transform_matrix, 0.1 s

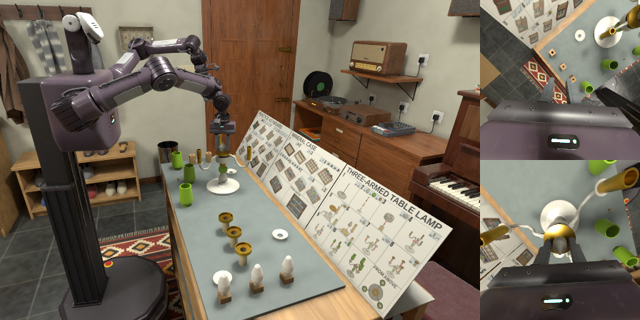R 574 28 219, -1 0 -100, -97 26 1, 36. L 529 363 370, 17 -11 -98, -53 -85 1, 23. Base. Camera 450 -1202 714, 15 90 -41, 99 -16 1
right matrix: -0.262 -0.965 -0.007 0.574 -0.965 0.262 -0.004 0.028 0.006 0.005 -1.000 0.219; gripper: 0.036
left matrix: 0.831 -0.528 0.174 0.529 -0.515 -0.849 -0.114 0.363 0.208 0.005 -0.978 0.370; gripper: 0.023
base: 0.000 0.000 0.000

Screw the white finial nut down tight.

right matrix: -0.260 -0.966 0.000 0.574 -0.966 0.260 -0.001 0.028 0.001 0.000 -1.000 0.219; gripper: 0.000
left matrix: 0.831 -0.528 0.174 0.529 -0.516 -0.849 -0.113 0.363 0.208 0.004 -0.978 0.370
